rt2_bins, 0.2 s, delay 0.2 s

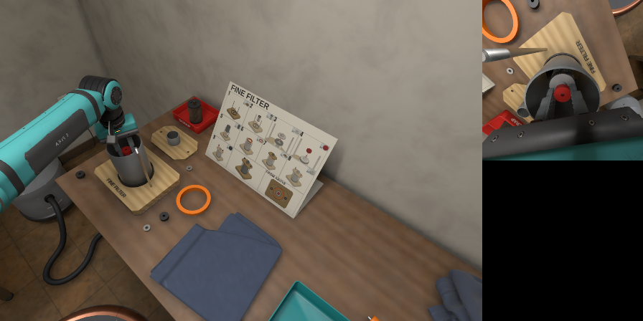R 614 192 978, 0 0 -100, -86 51 0, 28. Base. Camera 281 -432 1654, 56 33 -76, 52 -85 1

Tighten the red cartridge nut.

0 128 128 127 128 129 45 255 128 128 128
